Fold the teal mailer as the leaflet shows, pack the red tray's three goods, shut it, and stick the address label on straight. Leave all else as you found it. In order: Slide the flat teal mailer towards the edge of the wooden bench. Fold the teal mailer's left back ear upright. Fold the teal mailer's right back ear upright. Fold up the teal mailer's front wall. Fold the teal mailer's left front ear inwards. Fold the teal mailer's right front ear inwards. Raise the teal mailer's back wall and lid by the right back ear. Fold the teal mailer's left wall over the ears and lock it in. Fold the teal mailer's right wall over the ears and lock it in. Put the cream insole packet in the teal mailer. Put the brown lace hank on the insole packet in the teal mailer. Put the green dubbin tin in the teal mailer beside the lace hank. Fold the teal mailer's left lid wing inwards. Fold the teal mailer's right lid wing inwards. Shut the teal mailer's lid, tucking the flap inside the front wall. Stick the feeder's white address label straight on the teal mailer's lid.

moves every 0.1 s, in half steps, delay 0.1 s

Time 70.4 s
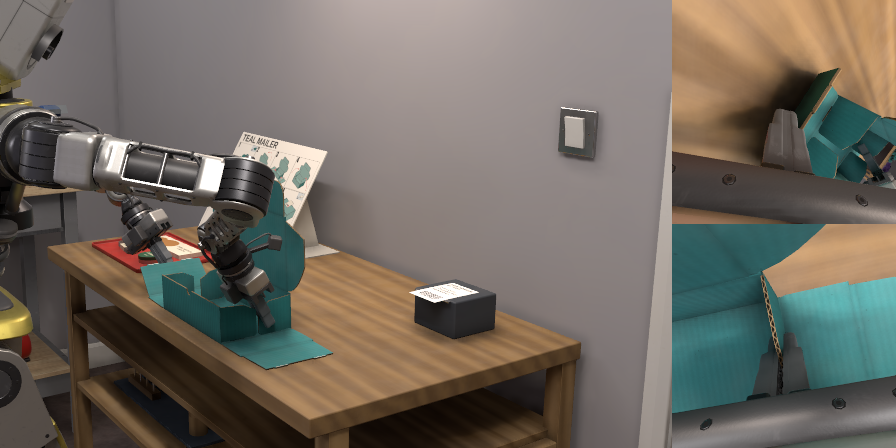C513 R472647679539588528558500418002e468566602 L414643753557577472567436462000e321564772

L534476457506516499500
L531480461506516499500
L521488475504510500500
hold
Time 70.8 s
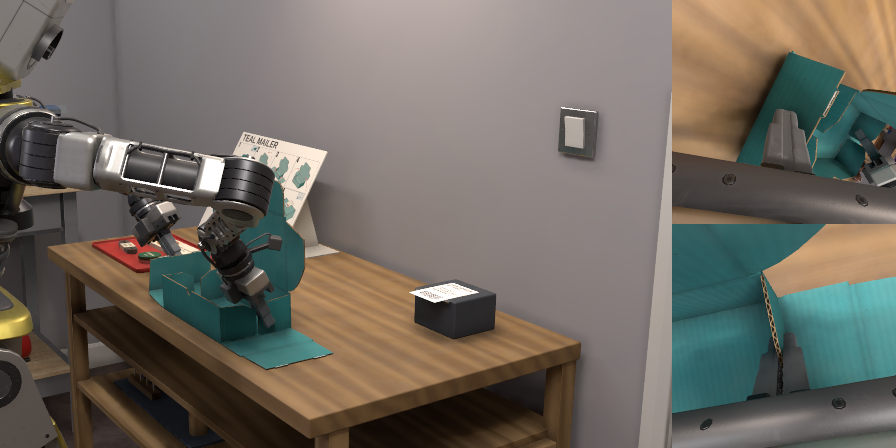C513 R472647679539588528558500418002e468566602 L420637745555578470562438452000e328561773

hold
hold
R502520499 L481516508502506499540
R503512501 L465524512504512498540
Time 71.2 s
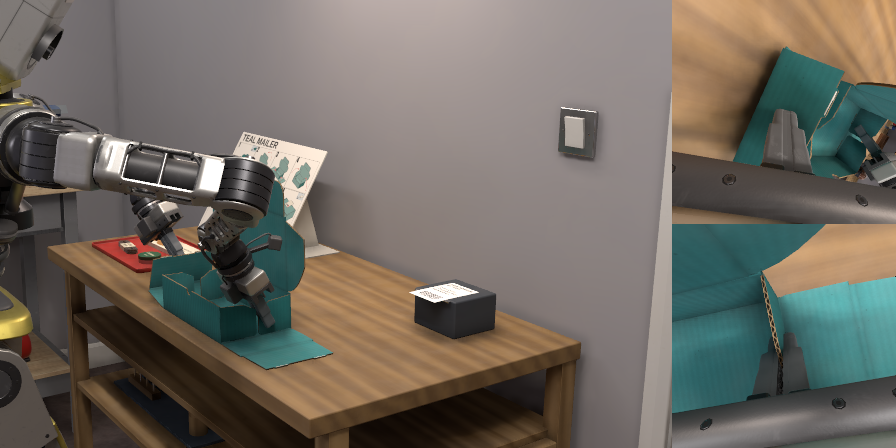C513 R472647679539588528558500418002e468566602 L421636743555578470561438450000e329560773

R505506502498500501500 L484510495507516496540
R505500502 L521486471511518494528
R504498503 L540476456512520493500
L542478455512518493490
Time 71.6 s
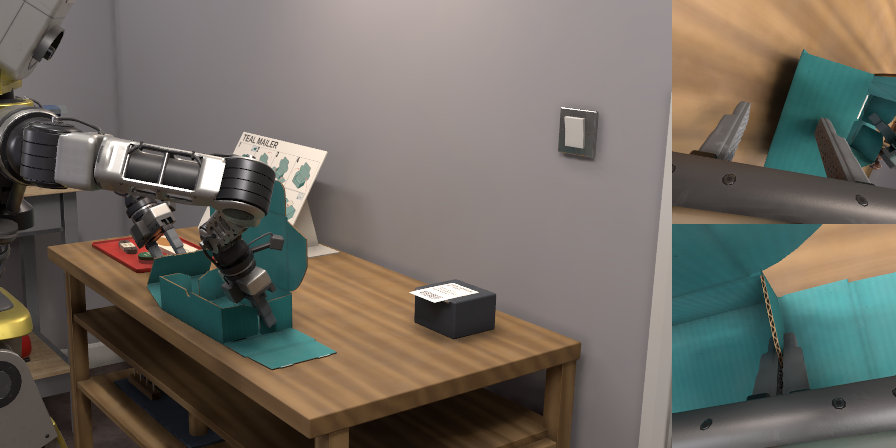C513 R473647679539588527558500418002e468566602 L419638742554578468554439441068e327561773

L538482452509510495500
L537486451504504498481e551492498
L534490453e550492496
L530496459500500500494e543498495
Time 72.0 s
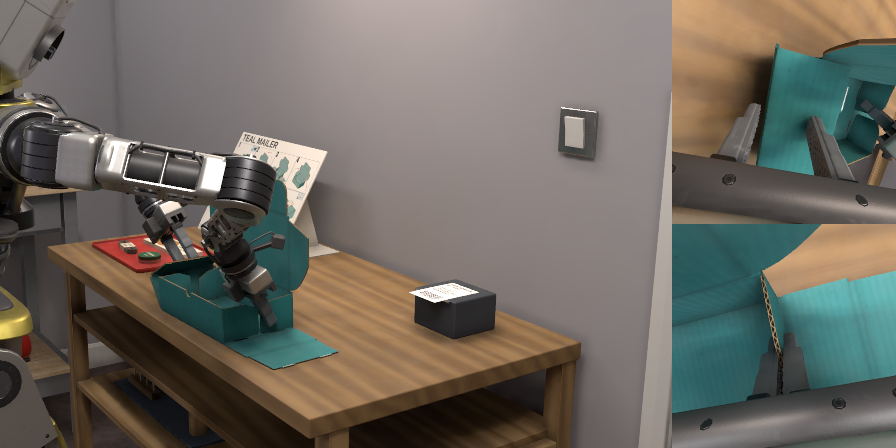C513 R473647679538588527558500418002e468566602 L427633732553578469546442433047e337559773

R500500500 L521502468e537502494
L515510476503500501500
L509518486505500504500
L505526493508500507500
